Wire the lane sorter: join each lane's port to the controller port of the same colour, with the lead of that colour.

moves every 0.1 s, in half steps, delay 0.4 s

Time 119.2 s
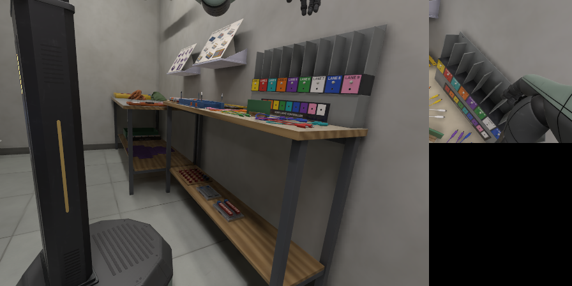C513 R573412459500600500572500569115t519487648i527625649m505626650r484626645e497418439

hold
Rm500498500
Ri497500500m500477498r500488501
Ri495500500m501448482r500451492
Ri493500499m502436455r502430465
Rm502455450r503442438
Rm502481465r503474446
Rm501496487r501495471
Rm500499493
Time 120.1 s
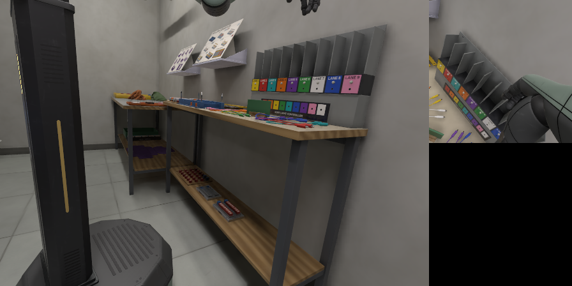C513 R573412459500600500572500569098t519487648i523624649m506584639r483590643e497418439

Ri500501500m500500494
R496510498503508501500t500503501i500497500r500500499
R491528494509522499500t500507501i500493500
R487542492512532499500t500510501i500491500
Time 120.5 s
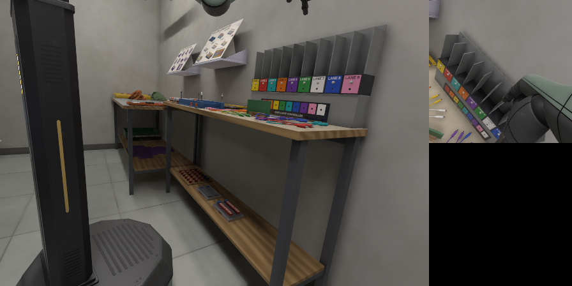C513 R573412459500600500572500569081t520487647i520621650m508553595r486548581e497418439

R484542491512534499500t500511500i500491500
R484542491512534499500t500510500i500490500
R486544493513534498500t500510500i500490498
R486544493513534498500t500510500i500489492
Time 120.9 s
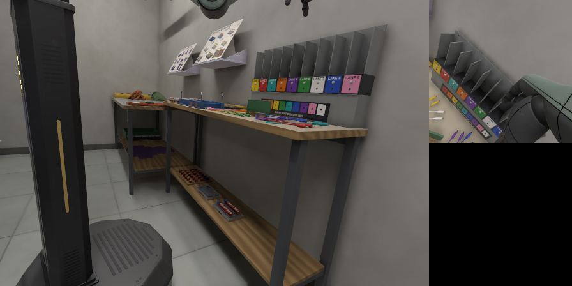C513 R572416458500600504580497560072t520492649i520615650m508553589r487548580e493425438

R484544491512534499500t500510495i501490486
R484544491512534499500t501511488i502491484
R484542494513534501500t501510484i502492489
R484542494513534501500t501507486i501491495
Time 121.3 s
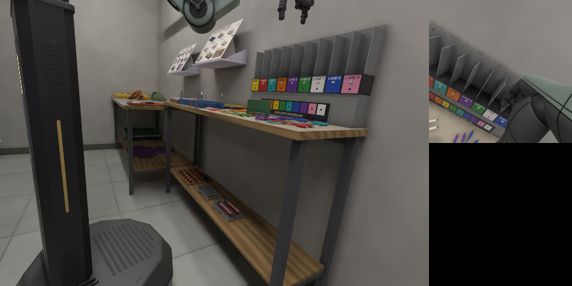C513 R569426457504599514593491536052t520506649i520601649m508553589r487548580e482437439

R486544493512534499500t501507491i501490499
R486544493512534499500t501508496i501494500
R486544493512534499500t501510499i501495500
R484544491512534499500i500496500
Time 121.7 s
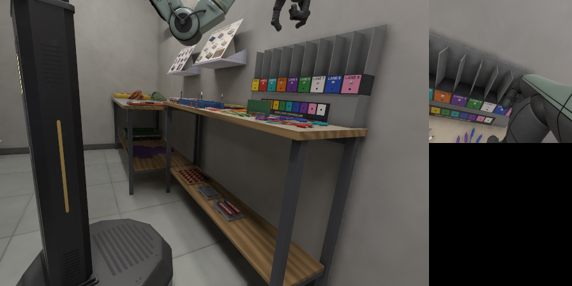C513 R566435455508597522599489509031t521520635i522588631m508553589r487548580e471447440

R486544493512534499500t500502500
R484544494512534499500t500501499
R484544494512534499500t500502499
R486542493512534499500t500504500
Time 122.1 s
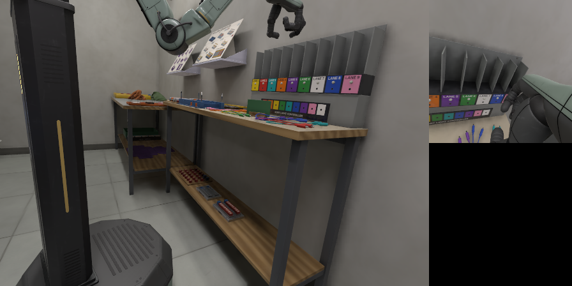C513 R563445454516595528598489481017t522530629i523579631m508553589r487548580e459454443

R486542493512534499500t500501499i500497498
R486544493512534499500t500505498i501493497m500500497r500500497
R484544494512534499500t500501500i500499500m500500501r500501500
R487542495512532499500t500503499i500498499m500500499r500500499
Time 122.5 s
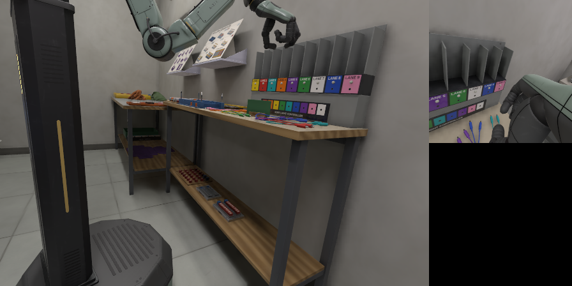C513 R560453452523592532590491458013t522533629i523577631m508553589r487548580e450458444

R487540495511530498500t500499501i499504501m500500502r500500502
R491528497507522500500
R496510498r500500501
hold
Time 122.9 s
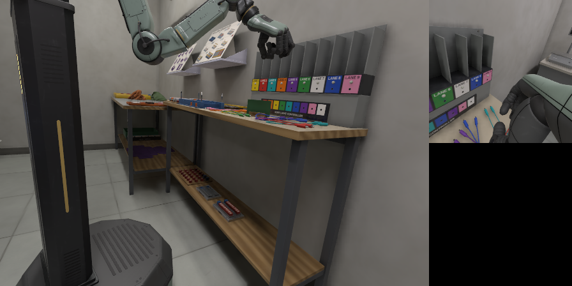C513 R557464451534588533574497433007t522537628i524574630m508552588r487549579e439462446

R500500500
hold
B505500500
B516500500
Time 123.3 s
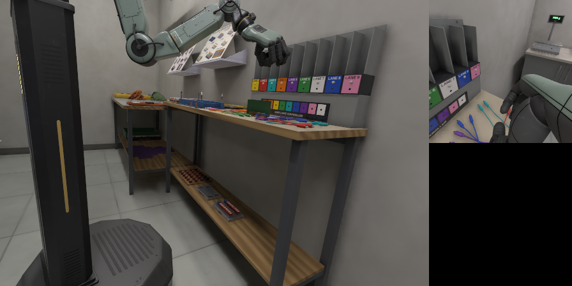C513 R555469450538587532565500424009t522536628i523577630m508552590r487548580e436463447

B530500500
B540500501
B544500501
B541500501
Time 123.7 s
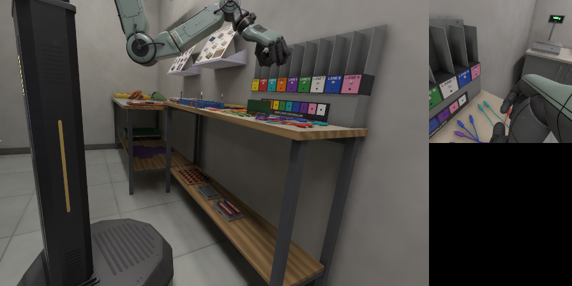C513 R557468451538586533565500424010t522536628i523577630m508552590r487548580e438463449

B530500500
B516500500
hold
hold
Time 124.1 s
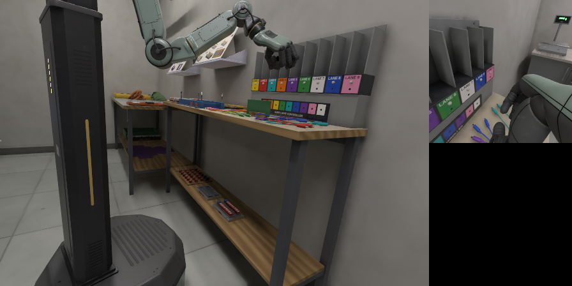C513 R572469466538587532565500424010t522536628i523577630m508552590r487548580e451463462

hold
hold
hold
hold
